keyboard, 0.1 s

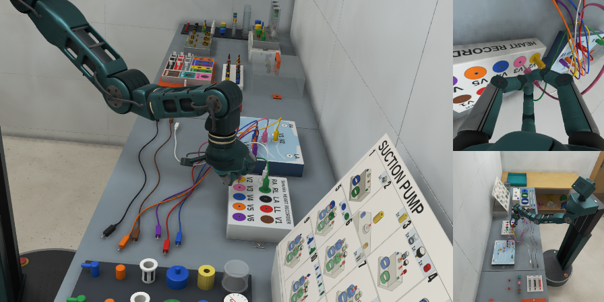R 82 609 1014, 33 76 56, 29 -65 71, 1, tips 0 0 147, 12 7 151, -11 6 150. Base. Camera 705, 4 48 88, 100 -9 0

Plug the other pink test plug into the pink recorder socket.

> w1 z8
